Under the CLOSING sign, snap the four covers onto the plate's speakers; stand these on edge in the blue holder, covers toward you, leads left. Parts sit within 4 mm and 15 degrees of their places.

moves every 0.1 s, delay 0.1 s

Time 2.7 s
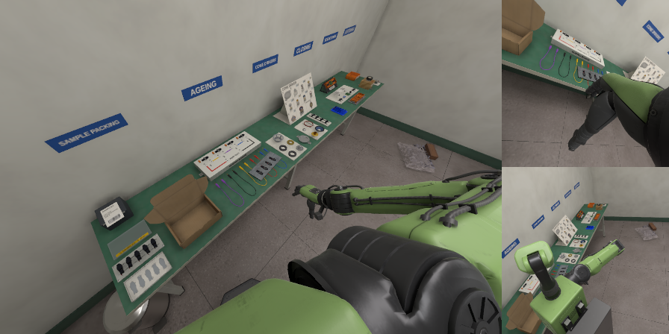C550 R555662336500600500456500590096t515488623i521606624m504606625r487607622e613563288

hold
Rt500499499i500502499
Rt500492497i500509496m500505498r500503499
Rt498485492i500517491m500513492r500510495
Rt499481487i500521485m500518487r500513491
Rt500484487i500514488m500517486r500519485
Ri500510490m500512491
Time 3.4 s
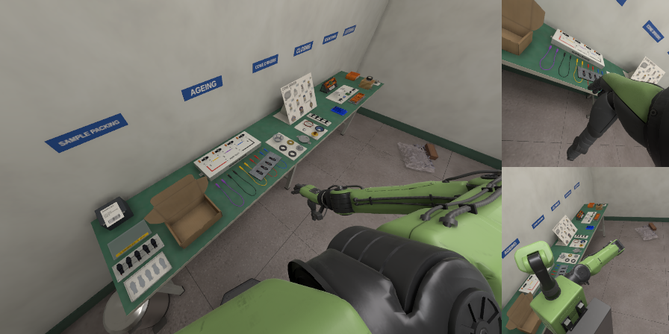C550 R555662336500600500456500590096t514474616i521620617m504619618r487616617e613563288

Rt501495495m500506495r500509493
Rt501498498i500503497r500504497
hold
B502500505
B507500516
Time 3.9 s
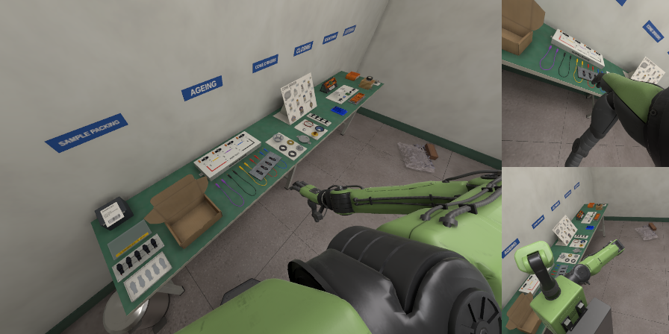C550 R555662336500600500456500590096t515464606i521630607m504630608r487631605e613563288

B514500533
R498500503 B520501548
B526501560
R497500502 B529502567
B530502570
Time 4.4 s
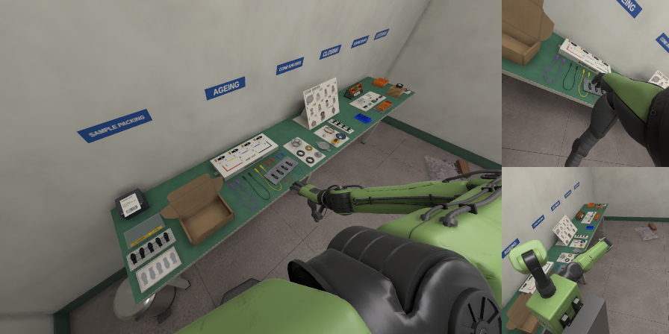C550 R554661337500600500456500590096t515463606i521630607m504630608r487631604e612563288

B529502569
B527502563
B523501554
B518501541
B512501526
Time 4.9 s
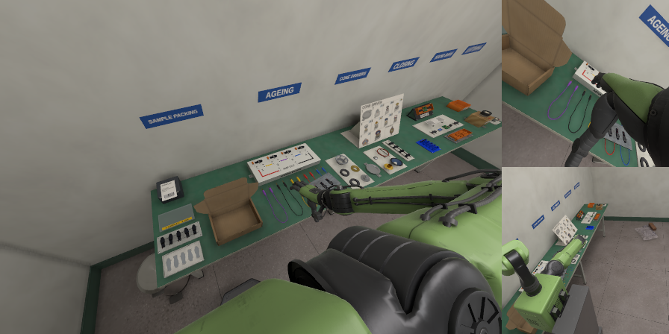C550 R555661336500600500456500590096t515463606i521630607m504630608r487631604e613563288

B505500511
R502500498
hold
hold
R499500501
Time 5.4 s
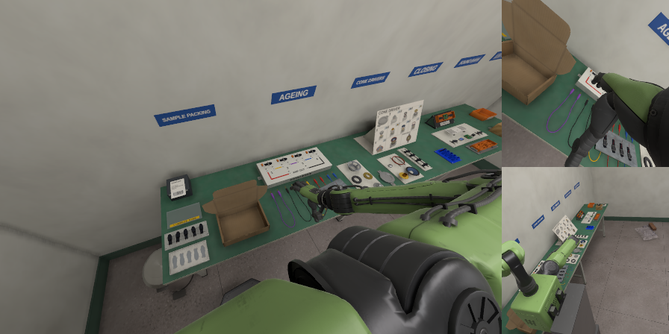C550 R555662336500600500456500590096t515463606i521630607m504630608r487631604e613563288

hold
hold
hold
hold
R507502507t500507506i500492507m500492507r500491507
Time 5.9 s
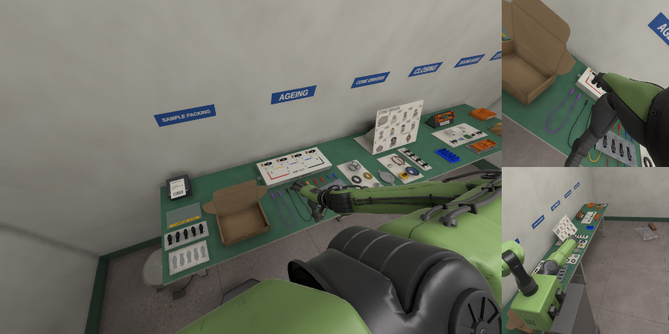C550 R555662336500600500456500590096t515463606i521630607m504630608r487631604e613563288

R515504516500499501500t500512510i500488510m500488510r500488510
R524506525t500511508i500488509m500488509r500488509
R531505530500499501500t500509505i500490507m500490507r500490507
R535501531500499502500t500506503i500496503m500495503r500495503
R537497531i500497502m500497502r500497502
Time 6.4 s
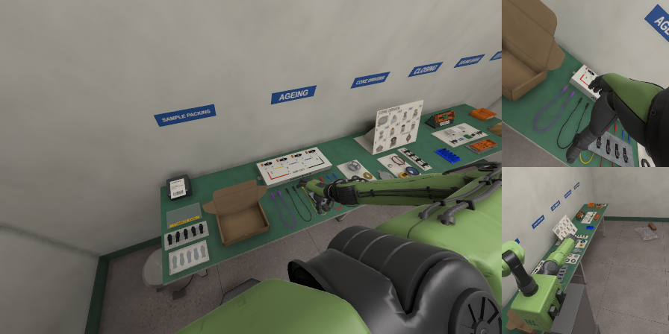C550 R564664346499600500455500589096t515476616i521616618m504617619r487617615e612560291

R537493530500499501500t500502502i500499500m500501500r500499501
R536490529499499501500i500494503m500497502
R536486528499499501500t500494497i500499501m500499501
R535482527500499501500t500501500i500502499
R535478525500499501500t500515504i500494502m500496501
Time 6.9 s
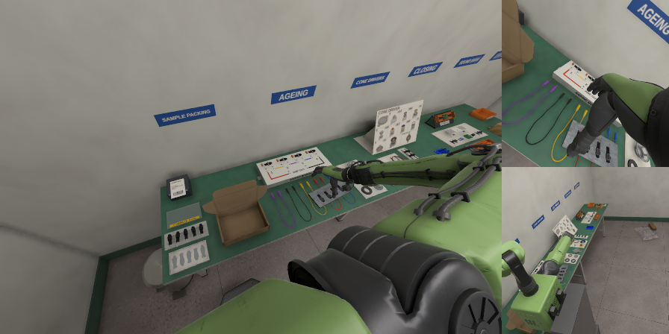C550 R584659362496600498453499588096t515479618i521611621m504613622r487614618e609555298

R533475522t500503501i500501500m500501500
R532472521499499501500t500504501i500497501m500498500
R530469520t500494498i500504498m500502499
R528467518499499501500i500502499
R527464516
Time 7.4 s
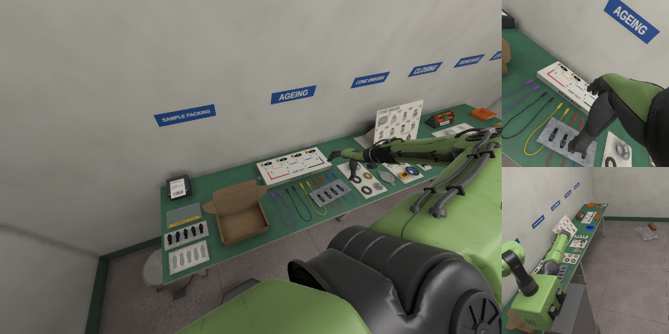C550 R602645374493600497451499587096t515484620i521610621m504612622r487614618e606551303

R525463514499499500500
R522462512499499500500
R517468508
R511476505500499501500
R505487502
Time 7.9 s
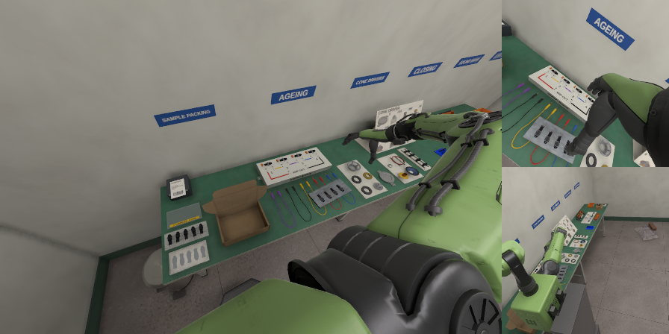C550 R615626382492600496450500586096t515481619i521613620m504613621r487614618e603546307

R502496501500500500500
hold
hold
hold
R499502500
R499505500e500506501
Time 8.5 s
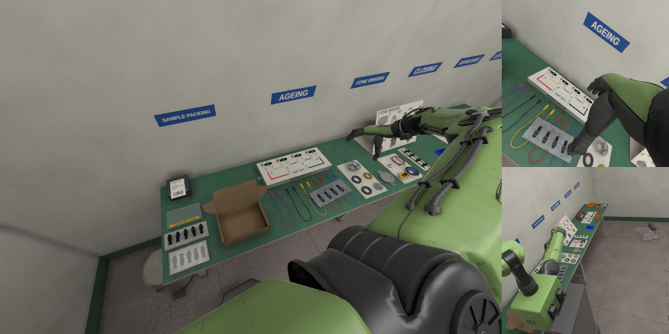C550 R616623382492600496449499586096t515481619i521613620m504613621r487614618e603546308

R500510500e500511501
R500513500e500515501
R500516500e500517500
R500520500e500519500
R500524500e500522500
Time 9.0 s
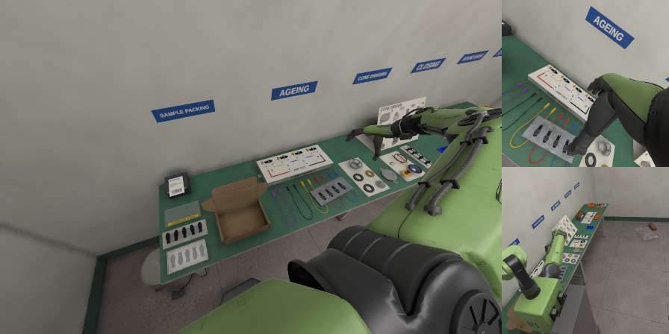C550 R616623382492600496449499586096t515481619i521613620m504613621r487614618e603545308

R500527500e500523499
R500527500e501523499
R500524501e500522500
R500522501e500522500
R500522501e500522500
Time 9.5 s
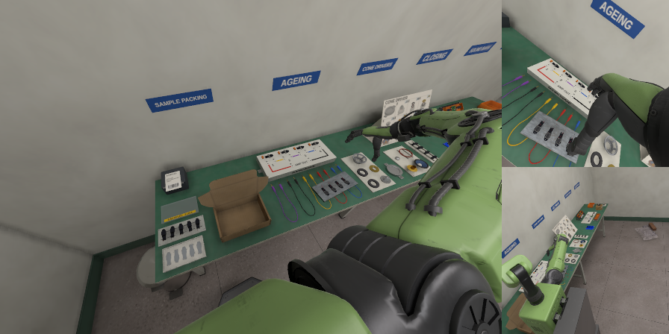C550 R616624382492600496450500586096t515481619i521613620m504613621r487614618e603545307

R500522501e500522500
R501522501e500522500
R501522501e500522500
R500523501e500522500
R500523501e500522500
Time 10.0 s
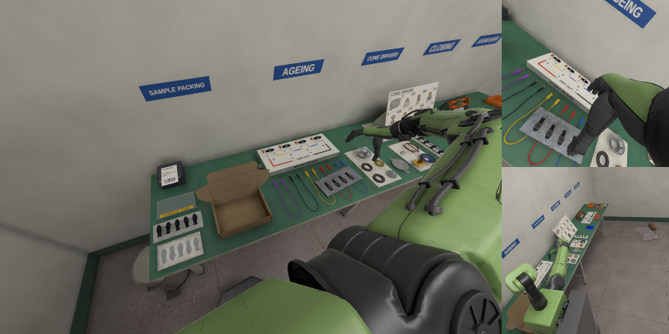C550 R616624382492600496450499586096t515481619i521613620m504613621r487614618e603545308

R500523501e500522500
R500523500e500522500
R500523500e500522500
R500523501e500522500
R500523501e500522500
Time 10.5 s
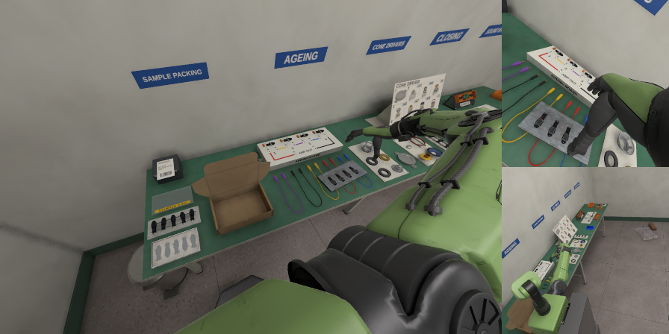C550 R616624382492600496450499586096t515481619i521613620m504613621r487614618e603545308

R500522501e500522500
R501522501e500522500
R501523501e500522500
R500524500e500522500
R500524500e500522500
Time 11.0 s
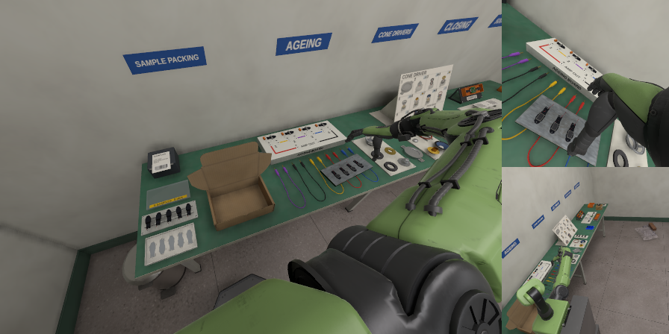C550 R616624382493600496450499586096t515481619i521613620m504613621r487614618e603545308

R500523501e500522500
R500522501e500522500
R500523501e500522500
R501522501e500522500
R501521500e500522500
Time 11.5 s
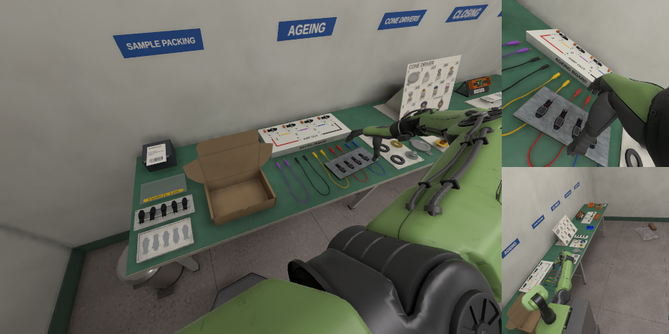C550 R616624382492600496450499586096t515481619i521613620m504613621r487614618e603545308

R500519500e499521501
R500515501e499519501
R500511501e499513501
R499507500e500507500
hold
